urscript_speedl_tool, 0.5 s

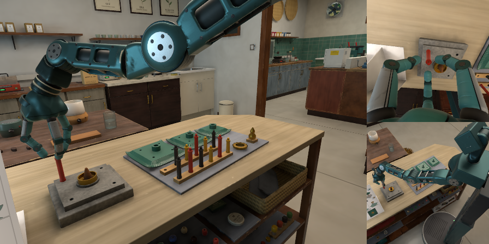R -344 230 519, 0 100 0, 97 0 26, 36, tips 0 -26 152, 23 13 152, -23 13 152. Base. Camera 360, -1 30 95, 100 4 0

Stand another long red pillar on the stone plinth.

speedl(in_tool([-0.015, 0.162, -0.039, 0.01, 0.00, -0.07]), a=5)
rq_move(191)
set_thumb([0.000, 0.000, 0.000])
set_index([0.000, 0.000, 0.000])
set_middle([0.000, 0.000, 0.000])
set_base([0.000, 0.000, 0.000])
